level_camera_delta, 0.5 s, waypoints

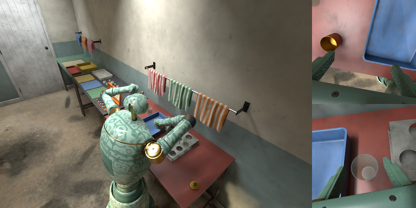R 131 974 1084, 46 71 53, 76 0 -65, 72. L -185 858 1232, 0 100 0, 63 0 -78, 110. Base. Camera 1084, 1 55 84, 100 -2 0

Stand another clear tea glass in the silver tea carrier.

R509534513500501500497 L500500500 B500500500
